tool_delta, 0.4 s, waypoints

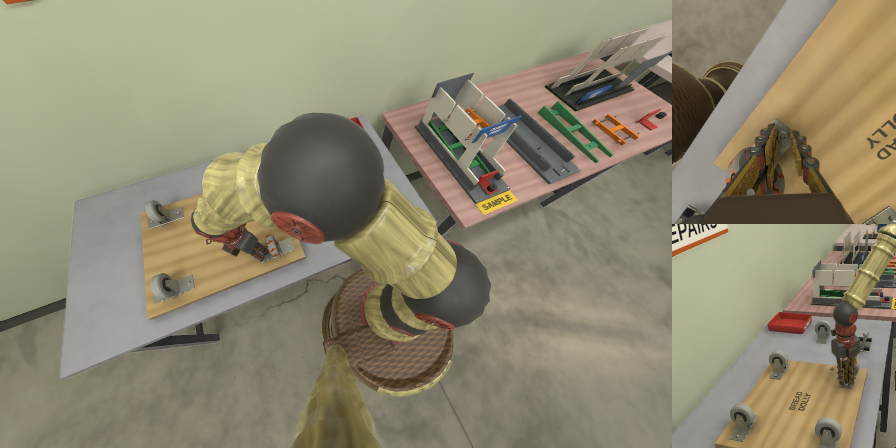R -263 738 238, 7 100 4, -90 4 43, 21. Camera 799, 0 91 43, 100 0 0

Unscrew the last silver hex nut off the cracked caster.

R498498499501500612500
